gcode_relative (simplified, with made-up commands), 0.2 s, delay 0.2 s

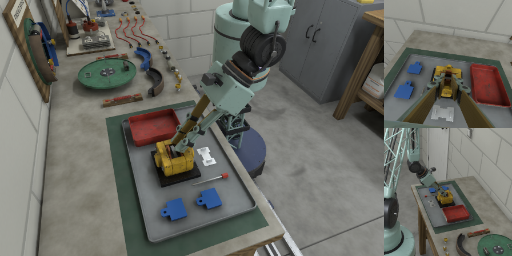R 524 -483 102, 0 -63 -78, -100 0 0, 21. Base. Camera 1028 -633 637, -69 25 -68, 34 94 1

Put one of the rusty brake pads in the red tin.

G91 G1 X0.2 Y-0.1 Z25.4 A0.0 B0.0 C0.0 S0.0
